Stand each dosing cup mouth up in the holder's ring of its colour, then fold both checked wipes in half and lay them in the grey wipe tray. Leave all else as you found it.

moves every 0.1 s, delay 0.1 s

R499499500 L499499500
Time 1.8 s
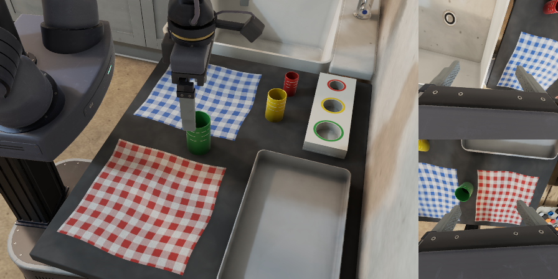C547 R494616380500600500487500401110e419536375 L523626495500600500487500401110e453541521

B503497494
B509489479
B516480462
B520474451
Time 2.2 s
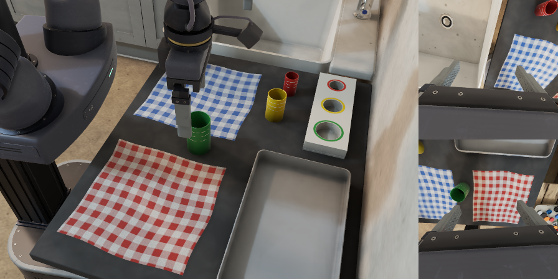C547 R493615373500600499483499401110e418536372 L526626487500600499483499402110e456541517

B520474450
B517479458
B511487475
hold
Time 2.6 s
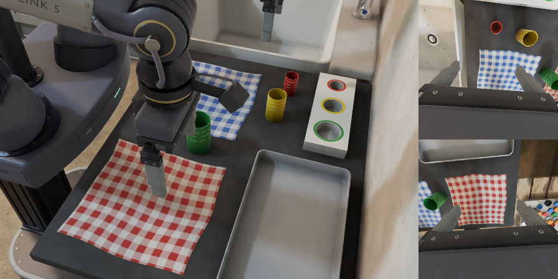C547 R487616347500600500470500405110e412536357 L535626455500600500469500405110e470541495

hold
hold
hold
hold
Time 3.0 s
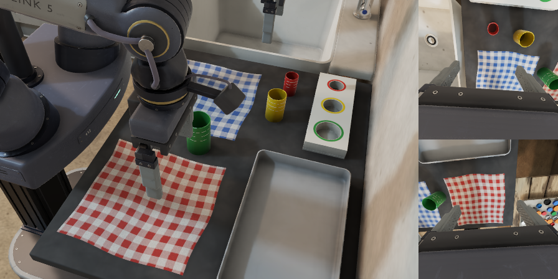C547 R487615347500600500469500405110e411536356 L535626455500600500469500405110e472541493

hold
hold
R492505500500493500496 L489503489500500499496
R485511499500486500492 L479506477499500497492
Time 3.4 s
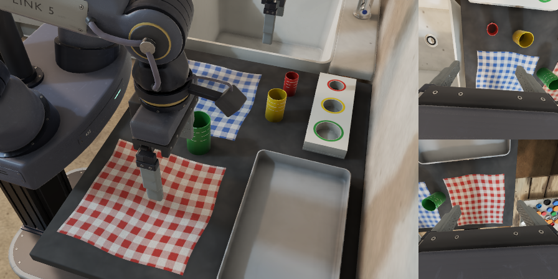C547 R487616347500600500471500404110e412536356 L535626455500600500469500405110e472541492

R481512498500484500500 L471508469499500496500
R481512499500484500487 L468509465498500496495
R482513499500483500500 L468510464498500496500
R483513499500483500496 L467511463498500496495
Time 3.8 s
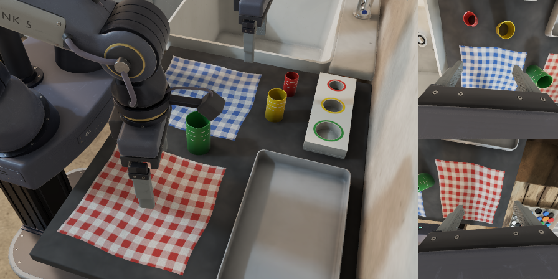C547 R479622346500600500495500400097e407535356 L523630440506600498469500405097e468538490

R483512499500484500500 L467510464499500496500
R482512499500484500496 L466510463499500496495
R481512499500484500500 L466510463498500496500
R482513499500483500496 L466511463498500496495
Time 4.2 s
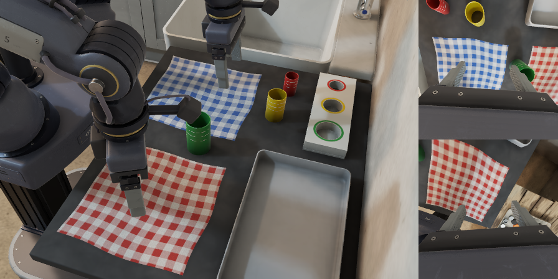C547 R472627345500600500520500402089e402535356 L509635424512599497469501405087e465537483

R482513499500483500500 L467510464498500496500
R482512499500484500496 L469509466498500497500
R483512500500484500500 L474508472499500497500
R485510500500486500500 L481506480499500498500
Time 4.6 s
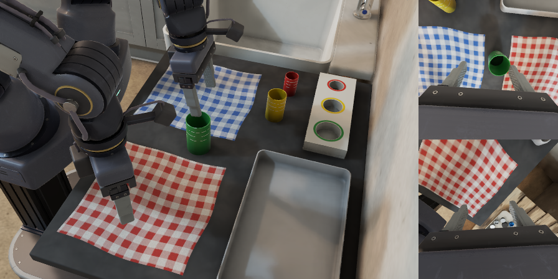C547 R464633344500600500544500410081e399534356 L496640408518598495470500405082e462536471

R490506500500492500500 L490502491
R496501501 L497500498499500500497
hold
hold
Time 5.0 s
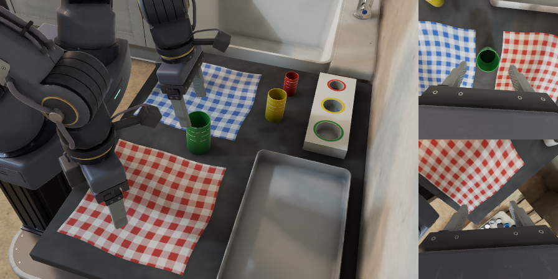C547 R461636344500600500553500415081e397534356 L492641403519598494470500405082e461537467

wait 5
R499499502 L499499501
hold
L499499502
R499499501
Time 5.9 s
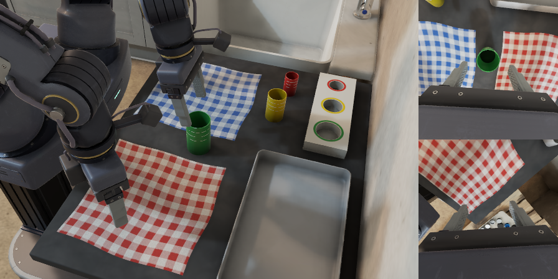C547 R461636344500600500553500415081e397534356 L492641403519598494470500405079e461537467

hold
L500501501500500500493
L502511500
L504522499500500500487
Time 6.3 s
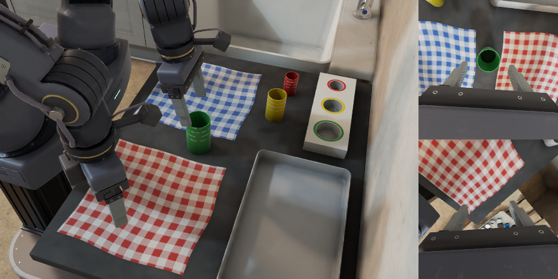C547 R461635344500600500553500415081e397534356 L493642404519598494470500405078e461537467

L504526499
L504523499
L502513500
hold
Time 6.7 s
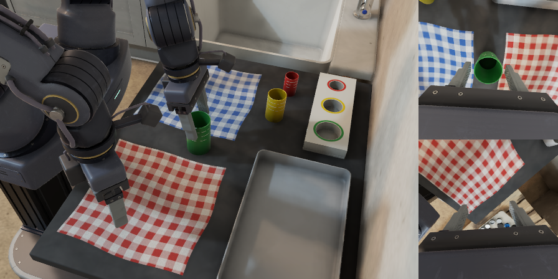C547 R461636344500600500553500415081e397534356 L495652403518598494470500405066e464540460

hold
L499499501500500500479
hold
hold
hold
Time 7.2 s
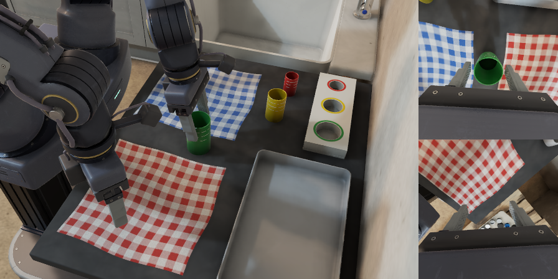C547 R461636344500600500553500415081e396534356 L495653403519598494470500405066e465541460

hold
hold
L500497501
L504485501500500499495
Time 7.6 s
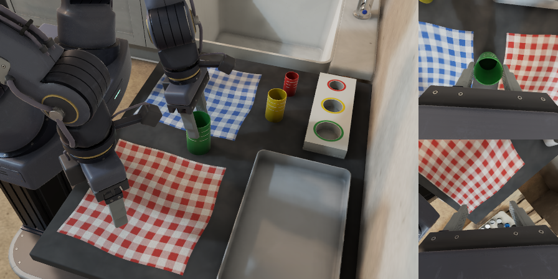C547 R461636344500600500553500415081e396534356 L495652403518598494470500405050e465541460

L510473501
L524477503
L540488504
L548495504
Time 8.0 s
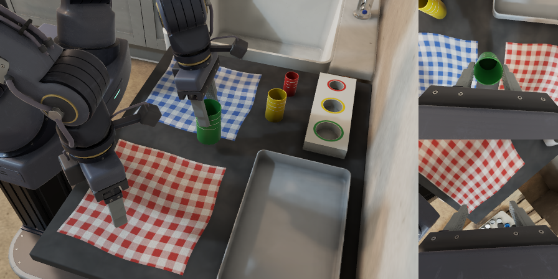C547 R461635344500600500553500415081e396534356 L502644404519598494470500405050e465539464

L549496504
L548496504
L548496504499500500500
L547497504
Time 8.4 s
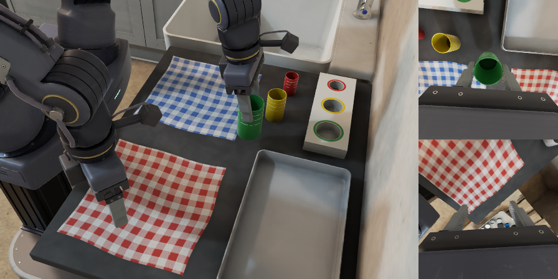C547 R461635344500600500553500415081e396534357 L524643405519598494470500405050e474545465

L547497505
L547497504
L548496504
L547496504
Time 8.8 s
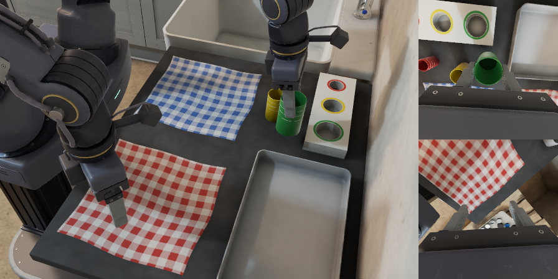C547 R461635344500600500553500415081e396534357 L545641407518598494470500405050e484553464

L546497504
L537502503
L528505503
L515504502
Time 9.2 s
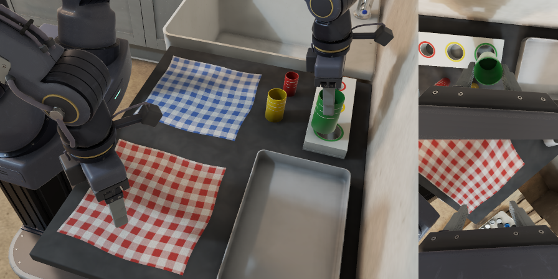C547 R461635344500600500553500415081e396534357 L564642409518598494470500405050e492565461

hold
hold
hold
hold
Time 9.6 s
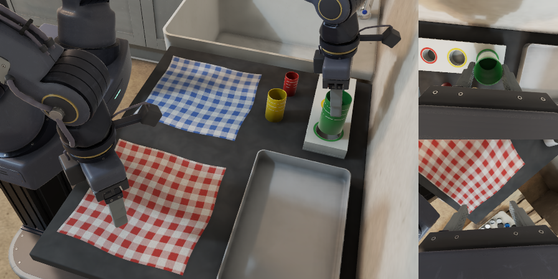C547 R461635344500600500553500415081e396534357 L566642409519598494470500405050e494568460

hold
L499503501
L499507501
L499508502
L499507502
L499507501
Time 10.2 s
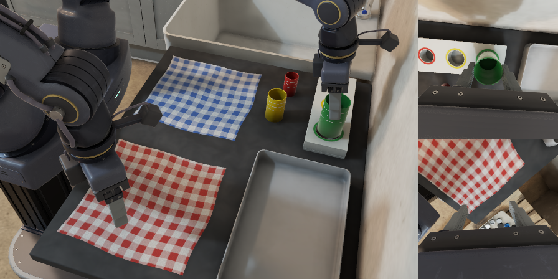C547 R461635344500600500553500415081e396534357 L566645409519598494470500405050e495569460

L499508501
L499511501
L499512501e505507501
L499507501
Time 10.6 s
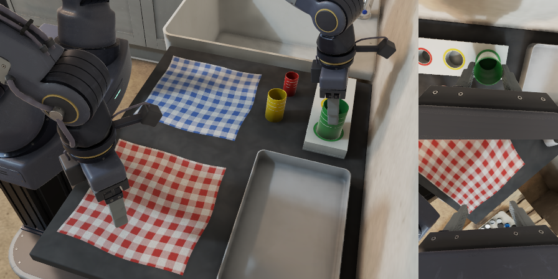C547 R461635344500600500553500415081e396534357 L566649409519598494470500405050e495570460

hold
hold
L499500500500500500516
hold
hold
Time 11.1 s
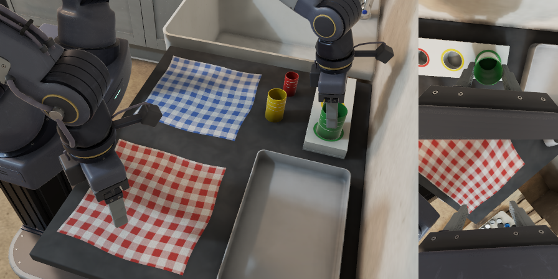C547 R461635344500600500553500415081e396534357 L566651409519598494470500405050e496571460

hold
hold
hold
L498491502
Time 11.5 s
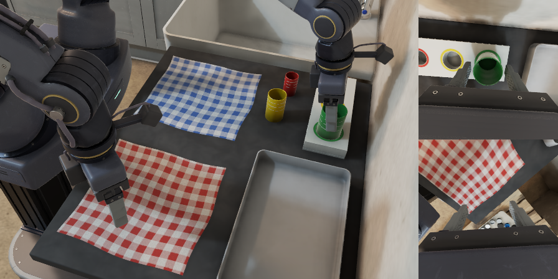C547 R461635344500600500553500415081e396534357 L566651409519598494470500405066e496571460

L494479503
L486474508
L475480516
L467488523500500500503
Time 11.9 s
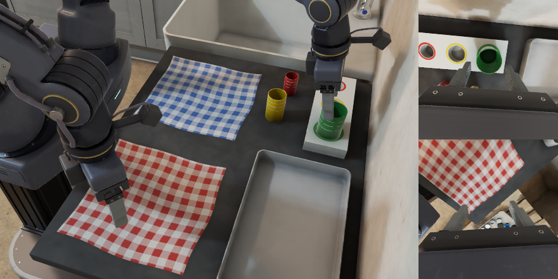C547 R461636344500600500553501415081e396534357 L562643411519598494470500405066e494565462

L465496525
L464501525
L464505525
L468506522
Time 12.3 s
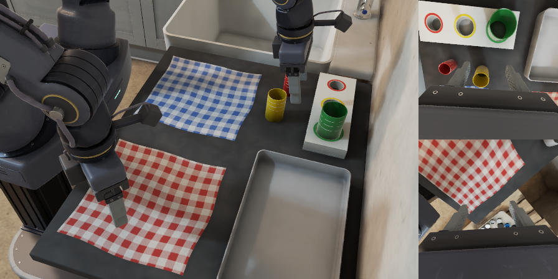C547 R461635344500600500553501415081e396534357 L546642422519598494470500405069e484551473

L473506518
L482504512
hold
L498500502
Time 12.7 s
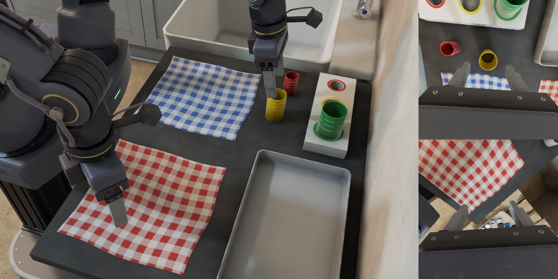C547 R461635344500600500553500415081e396534357 L536645428519598494470500405069e478545479

hold
hold
L502511499500500500493
L505523498500500500487
L505526498
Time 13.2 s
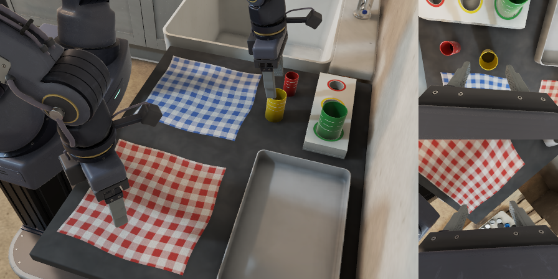C547 R461635344500600500553500415081e396534357 L537647428519598494470500405069e479546478

L504521499
L502513500
hold
hold
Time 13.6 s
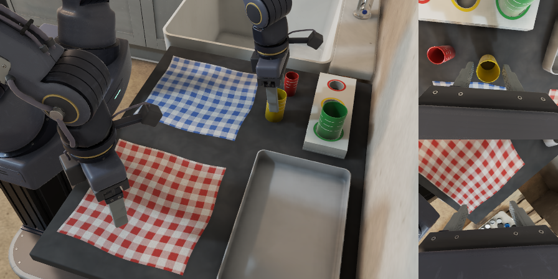C547 R461635344500600500553500415081e396534357 L539656427519598494470500405056e484551475

L499499501500500500479
hold
hold
hold
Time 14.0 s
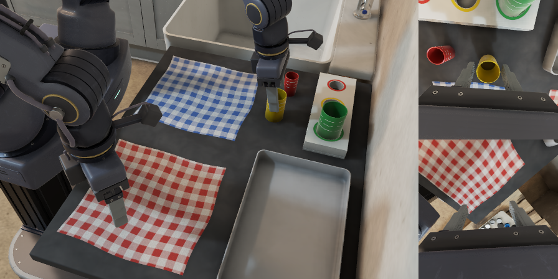C547 R461635344500600500553500415081e396534357 L539656427519598494470500405045e484551475

hold
hold
L499497501500500500493
L501486501500500500504
L506474501
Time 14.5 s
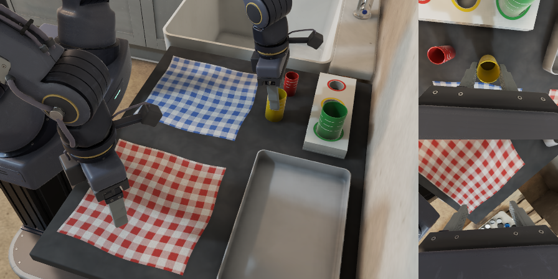C547 R461635344500600500553500415081e396534357 L539655427519598494470500405041e484550475

L519474501
L533483502
L541491503
L543494503
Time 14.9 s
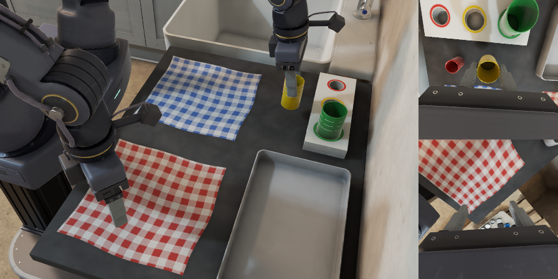C547 R461635344500600500553500415081e396534357 L549646428518598494470500405041e484551476

L543495502
L541496502
L534500502
L524505502
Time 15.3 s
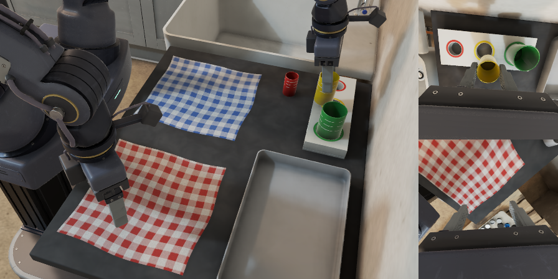C547 R461635344500600500553500415081e396534357 L568645429518598494470500405041e493561473

L511504502
L503501501
hold
hold
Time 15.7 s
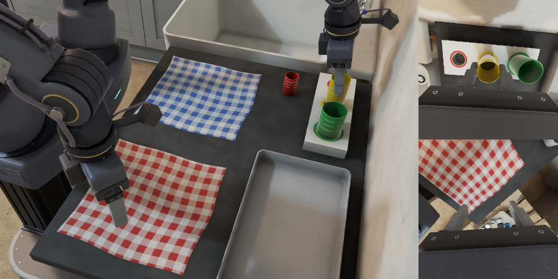C547 R461635344500600500553500415081e396534357 L573646429519598494470500405041e497567472

hold
L499499501
L499501501
L499505501
L499507501
L499507501
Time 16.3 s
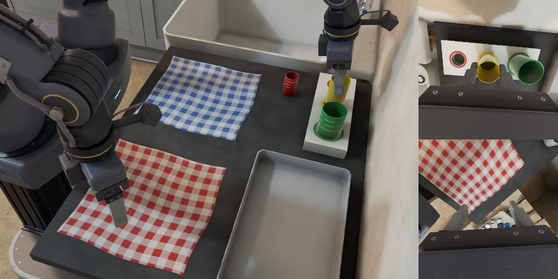C547 R461635344500600500553500415081e396534357 L573647429519598494470500405041e497567472

L499507501
L499507501
L499509501
L499512501e504507502
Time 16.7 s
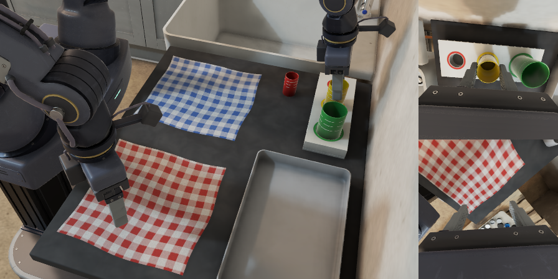C547 R461635344500600500553500415081e396534357 L572651429519598494470500405041e498568472

L499510500
hold
L499500500
hold
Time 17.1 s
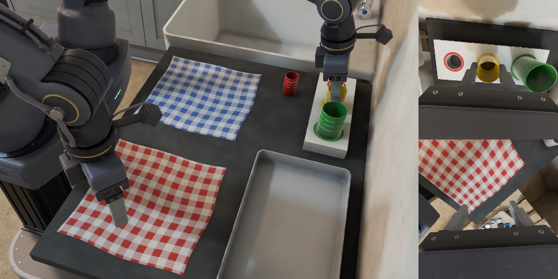C547 R461635344500600500553500415081e396534357 L572655429519598494470500405041e499570472

hold
L499500501500500500515
hold
hold
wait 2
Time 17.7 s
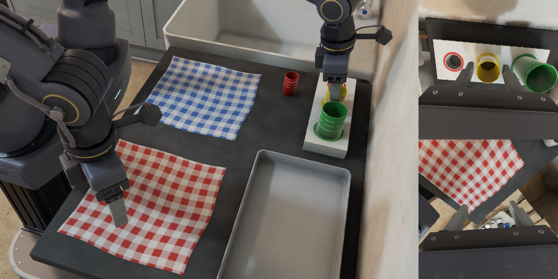C547 R461636344500600500553500415081e396534357 L572655429519598494470500405056e499570472

hold
L497490502
L492475504
L482472512
L471482523
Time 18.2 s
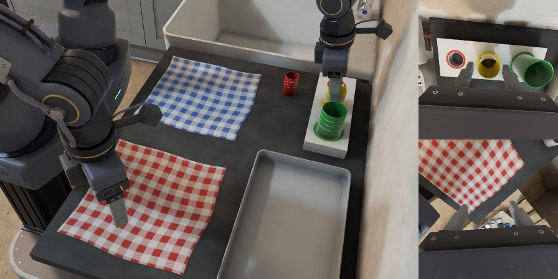C547 R461635344500600500553500415081e396534357 L571650430519598494470500405056e497567473

L464493532500500500503
L462501534
L464506532500500500504
L470507526
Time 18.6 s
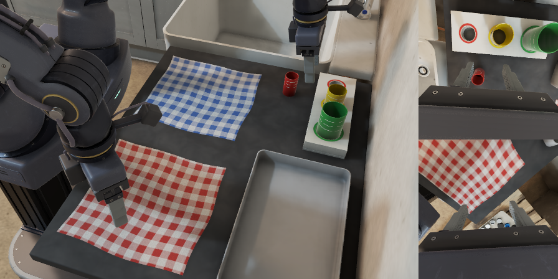C547 R461635344500600500553501415081e396534357 L557646442519598494470500405058e487553484

L480506517
L491502507
hold
hold
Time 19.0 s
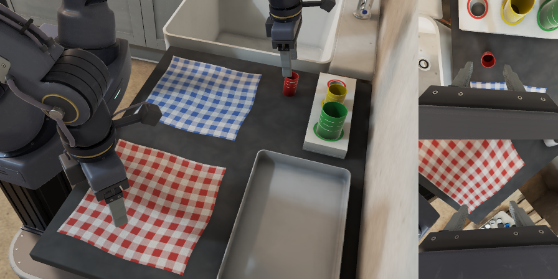C547 R461635344500600500553500415081e396534357 L548648449519598494470500405060e482548489

hold
hold
L502512499500500500492
L505524499500500500486
L505527499
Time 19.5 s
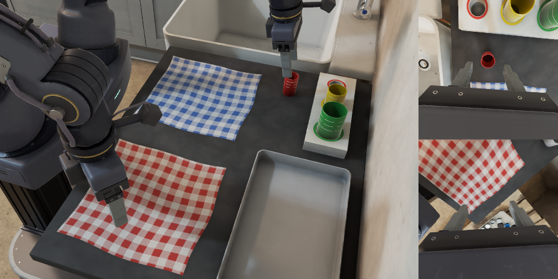C547 R461635344500600500553500415081e396534357 L548650449519598494470500405060e483549489

L504522499
L502513499
L500503500
hold
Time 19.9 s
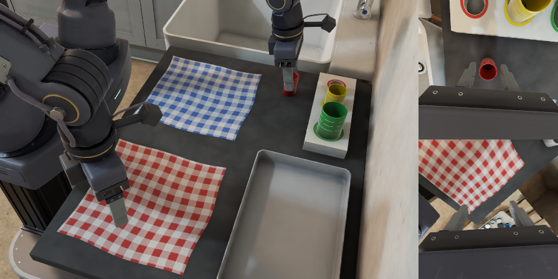C547 R461635344500600500553500415081e396534357 L550660448519598494470500405046e488554486

L499499501500500500479
hold
hold
hold
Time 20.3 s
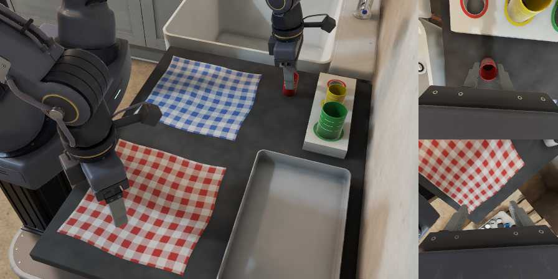C547 R461635344500600500553500415081e396534357 L550660448519598494470500405031e488554486

L500496500
L502483500500500500494
L506471500
L521473499
